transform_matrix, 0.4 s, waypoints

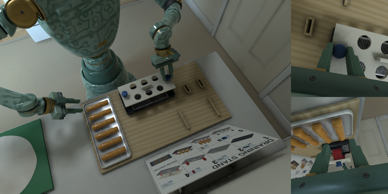R 353 -298 97, 24 68 -70, -94 33 0, 39. L 534 92 126, 43 -15 -89, -33 -94 0, 26. Base. Camera 843 -305 912, -34 28 -89, 68 73 -3
right matrix: -0.228 -0.944 0.240 0.353 -0.658 0.331 0.676 -0.298 -0.717 -0.003 -0.697 0.097; gripper: 0.039
left matrix: 0.841 -0.330 0.429 0.534 -0.293 -0.944 -0.152 0.092 0.455 0.002 -0.890 0.126; gripper: 0.026
base: 0.000 0.000 0.000

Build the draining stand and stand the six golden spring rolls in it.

right matrix: -0.229 -0.944 0.239 0.354 -0.658 0.331 0.676 -0.298 -0.717 -0.002 -0.697 0.097
left matrix: 0.842 -0.331 0.426 0.534 -0.294 -0.944 -0.151 0.092 0.452 0.002 -0.892 0.117; gripper: 0.000
